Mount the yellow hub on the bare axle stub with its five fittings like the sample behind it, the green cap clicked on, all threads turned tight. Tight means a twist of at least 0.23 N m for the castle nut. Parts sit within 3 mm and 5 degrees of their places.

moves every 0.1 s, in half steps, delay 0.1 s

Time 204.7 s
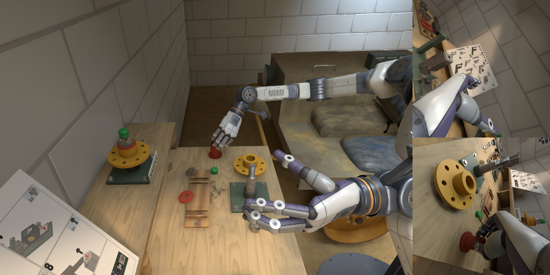C534 R510649459447585508485500401011t516533622i521554624m504563624r488564621l473559609e614612499 L523572326415484551553485584096t515512623i521394624m504394625r487393622l472396602e610643287

R524436451t500506499i500497499m500497500r500499500l500498500
R533442428t499498502i500500502m500497501r500496500l500496500
R537446416t499498503i500501502m500497501r500495500l500495500e490484503
R529456430t499498502i500499501m500496500
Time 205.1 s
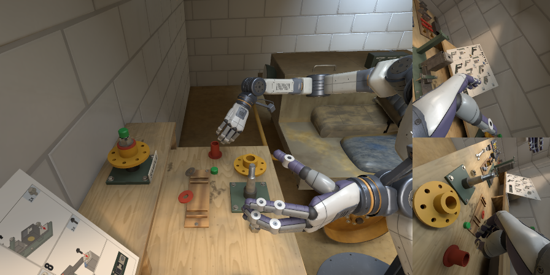C534 R515636447447584508485500401006t515535623i521553625m504561625r488561621l473556609e614608501 L523572326415484551553485584096t515512623i521394624m504394625r487393622l472396602e610643287

R515478466t500503501i500497500m500495500r500495500
R503496492498500499500t500505500m500495500r500495500l500499500
Rt500505500m500496500r500495500
Rt500506500m500495500r500495500
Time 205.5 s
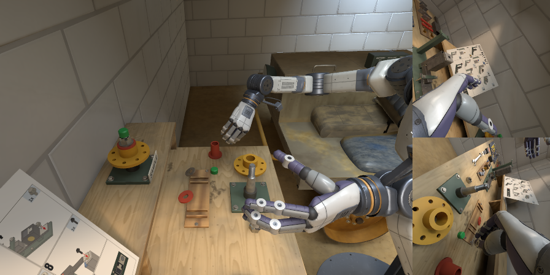C534 R518631440447585508485500401001t515537625i521551625m504555625r488555622l473553609e612607501 L523572326415484551553485584096t515512623i521394624m504394625r487393622l472396602e610643287

Rt500503500i500499500m500499500
Rt501507498i500496499m500499500
R500500500t501513495i499493497m500497498
Rt501514494i499492496m500496498
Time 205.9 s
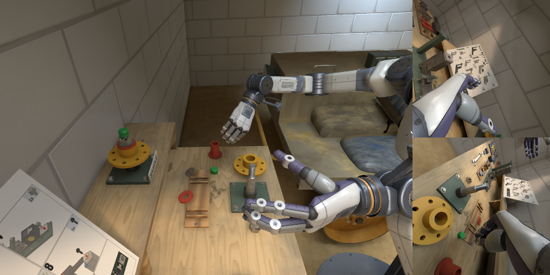C534 R518631440447585508485500401000t515541624i521551626m504553625r488551622l472553609e612607501 L523572326415484551553485584096t515512623i521394624m504394625r487393622l472396602e610643287

Rt501504499i499497499m500499500
Rt501502500
hold
Rt501503499
